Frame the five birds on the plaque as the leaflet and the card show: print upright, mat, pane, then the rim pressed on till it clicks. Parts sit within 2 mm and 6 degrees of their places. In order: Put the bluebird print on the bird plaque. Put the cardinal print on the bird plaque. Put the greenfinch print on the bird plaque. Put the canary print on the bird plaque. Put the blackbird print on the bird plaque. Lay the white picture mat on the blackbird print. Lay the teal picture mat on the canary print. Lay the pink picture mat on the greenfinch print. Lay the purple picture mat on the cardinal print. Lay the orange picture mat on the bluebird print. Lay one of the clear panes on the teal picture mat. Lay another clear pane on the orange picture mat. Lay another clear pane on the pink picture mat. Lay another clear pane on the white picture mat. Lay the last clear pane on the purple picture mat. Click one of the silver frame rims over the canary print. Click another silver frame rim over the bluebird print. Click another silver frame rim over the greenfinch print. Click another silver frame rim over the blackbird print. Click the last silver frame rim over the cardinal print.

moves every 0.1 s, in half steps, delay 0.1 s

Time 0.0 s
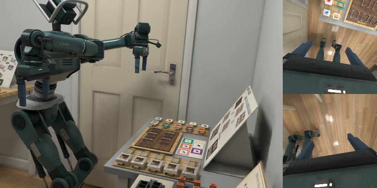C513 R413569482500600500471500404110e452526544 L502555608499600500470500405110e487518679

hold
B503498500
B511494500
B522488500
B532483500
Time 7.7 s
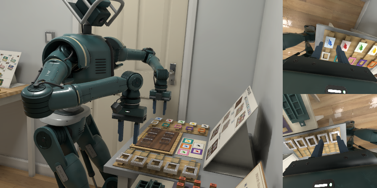C513 R496599475500600500404500530043e431556439 L531614611500600500595500470043e513539682

L500530498
L498522500
L500514500
L500508500
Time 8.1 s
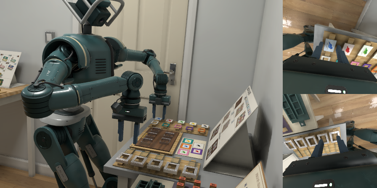C513 R496599475500600500404500530043e431556439 L531619611500600500595500470043e513542680

hold
hold
L500500500500500500485
hold
hold
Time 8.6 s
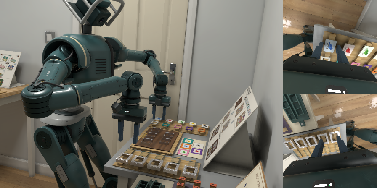C513 R496599475500600500404500530043e431556439 L531620611500600500595500470040e514542680

hold
hold
L500500500500500500494
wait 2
L500484500
L500470498
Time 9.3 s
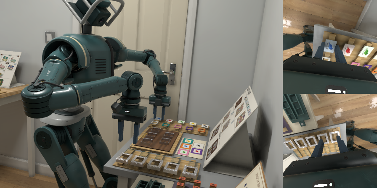C513 R496599475500600500404500530043e431556439 L531620611500600500595500470033e514542680

L497468480
L491476458
L487484429
L484490405e567506421
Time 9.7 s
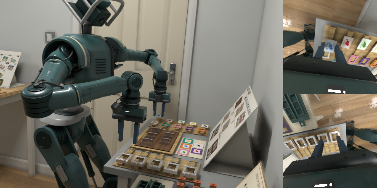C513 R496599475500600500404500530043e431556439 L530614605500600500595500470033e516541678

L481496393e570508407
L481498395e562508400
L481500393498500500500
L481500393
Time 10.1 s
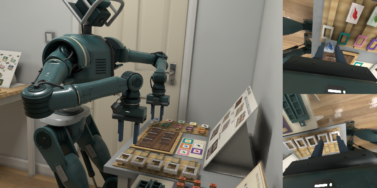C513 R496599475500600500404500530043e431556439 L526613583500600501595500470033e530543659

L481500395
L481500395
L481504393
L481506399
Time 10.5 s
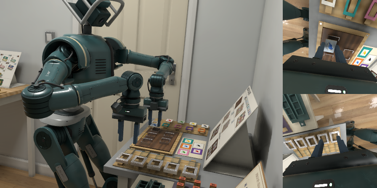C513 R496599475500600500404500530043e431556439 L522613561500600501595500470033e537546636

L485506419
L490506445
L494504472
hold
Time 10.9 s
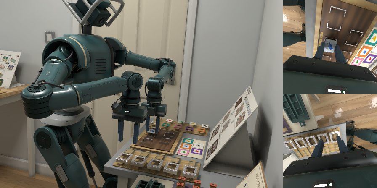C513 R496599475500600500404500530043e431556439 L520614545500600501595500470033e538549618

hold
hold
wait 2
L500504500
L500508502
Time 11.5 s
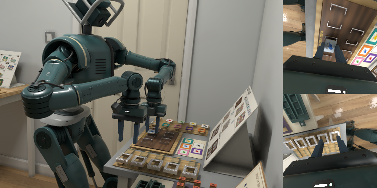C513 R496599475500600500404500530043e431556439 L519614545500600500595500470033e538549617

L500510502500500502500
L500512502
L500512502
L500512500
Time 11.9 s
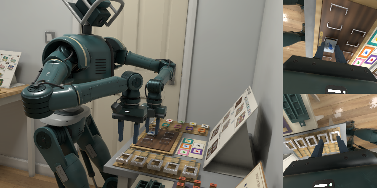C513 R496599475500600500404500530043e431556439 L519616545499600500595501470033e538550617

L500510500
L500510500
L500512500
L500510500
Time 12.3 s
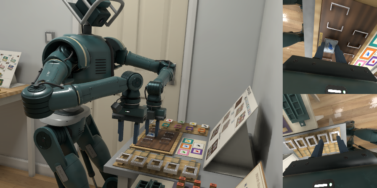C513 R496599475500600500404500530043e431556439 L519619545499600500595501470033e537551617

hold
L500502500
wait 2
L500502500500500500510
hold
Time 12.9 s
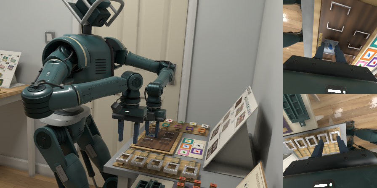C513 R496599475500600500404500530043e431556439 L519620545499600500595501470033e537552617

hold
hold
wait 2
L500486500
L500472504
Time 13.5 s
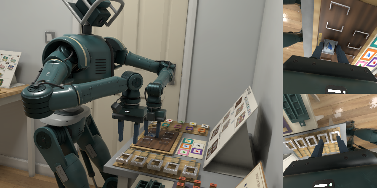C513 R496599475500600500404500530043e431556439 L519620545499600500595501470043e537552617

L509468517
L516474537
L530482564
L538488588
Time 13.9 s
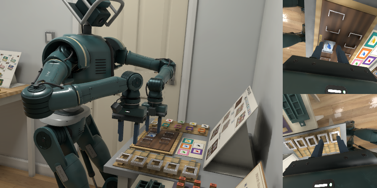C513 R496599475500600500404500530043e431556439 L521614549500600500595500470043e538549622

L540494598
L542498597e483482601
L542502595e476482596
L542502595e470482594
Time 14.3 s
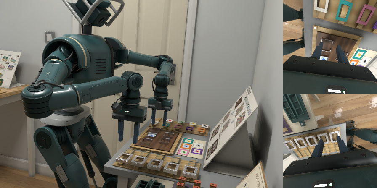C513 R496599475500600500404500530043e431556439 L529613569499600500595500470043e536545643

L542502597
L542500597
L540502598502500500500
L540504594
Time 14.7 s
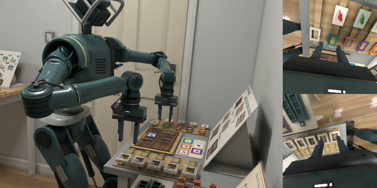C513 R496599475500600500404500530043e431556439 L538613589499600499595501470043e528542662

L533504576
L523504553
L512502527
hold
